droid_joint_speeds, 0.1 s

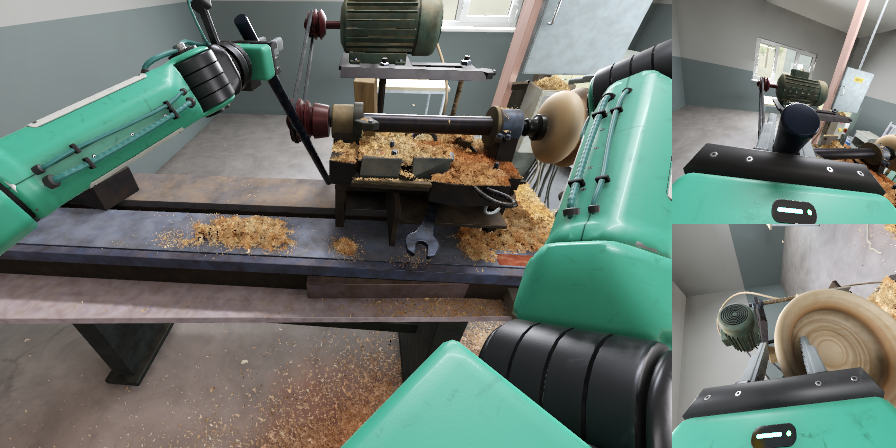R joints 142 63 90 38 110 88 -12, 335 -1004 339, 94 -10 -31, -32 -3 -95, 46. L joints 100 -15 -83 55 25 -13 -110, 694 -384 462, 52 -85 8, -85 -52 2, 23. Torso joints 597. Camera 116 -55 560, 59 -50 -63, -65 -76 0

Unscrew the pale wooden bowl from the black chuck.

[0.12, -0.12, 0.07, 0.40, 0.13, 0.03, -0.50, 0.91, -0.01, 0.01, 0.01, 0.02, -0.01, -0.01, 0.00, 1.00, 0.001]
